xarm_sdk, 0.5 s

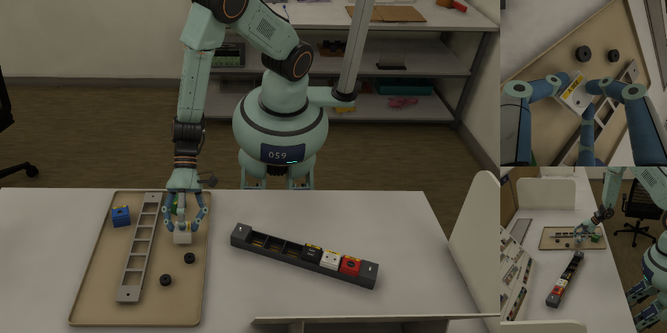R 406 -282 63, 69 -1 -72, 35 -87 35, 32, tips 0 -29 147, 10 6 141, -23 21 147. Base. Camera 1164 -128 855, -79 2 -62, 1 100 2
arm.set_servo_cartesian([406.3, -281.8, 63.1, 154.4, -36.7, 37.6])
arm.set_gripper_position(192)
arm.move_thumb(0.0, -28.9, 146.6)
arm.move_index(10.1, 5.7, 141.4)
arm.move_middle(-23.4, 21.2, 146.6)
base.move(0.0, 0.0, 0.0)

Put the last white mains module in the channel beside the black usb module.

arm.set_servo_cartesian([422.5, -187.9, 119.2, 155.6, -40.0, 61.3])
arm.set_gripper_position(102)
arm.move_thumb(0.0, -15.8, 142.0)
arm.move_index(9.3, 5.6, 140.6)
arm.move_middle(-13.4, 3.2, 140.6)
base.move(-0.1, -0.1, 0.0)
